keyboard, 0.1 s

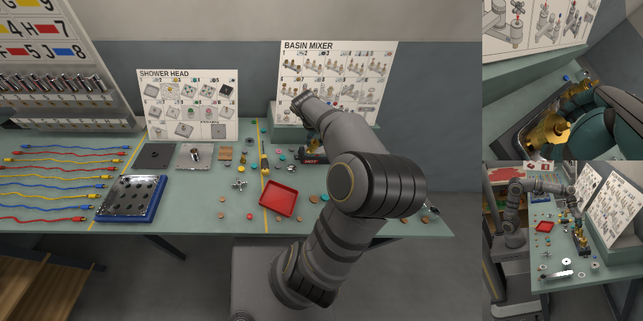R 289 442 458, 0 100 1, 99 0 15, 31, tips 13 17 104, 20 62 105, 5 60 105. Base. Head 0 50. Camera 1331, 0 77 64, 100 0 0

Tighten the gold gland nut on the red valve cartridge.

> d1 w1 x15 thumb -2 -8 3 index 0 4 1 middle -1 4 1
